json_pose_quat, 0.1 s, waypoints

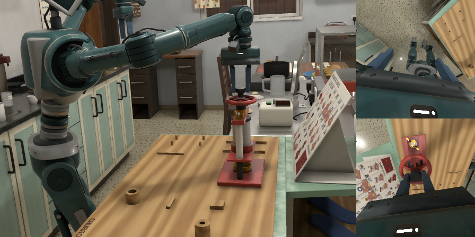R 491 -484 1167, -1 0 -100, -89 45 1, 30. L 316 157 1295, 0 0 -100, 0 -100 0, 110. Base. Camera -119 -1615 1442, 33 91 -27, 93 -35 -6
{"right": {"position": [0.491, -0.484, 1.167], "rotation": [0.003, 0.522, -0.853, -0.002], "gripper": 0.030}, "left": {"position": [0.316, 0.157, 1.295], "rotation": [0.001, 1.000, 0.001, 0.000], "gripper": 0.110}, "base": [0.000, 0.000, 0.000]}

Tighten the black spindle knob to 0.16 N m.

{"right": {"position": [0.491, -0.484, 1.168], "rotation": [0.001, 0.309, -0.951, 0.004], "gripper": 0.019}, "left": {"position": [0.316, 0.157, 1.294]}}
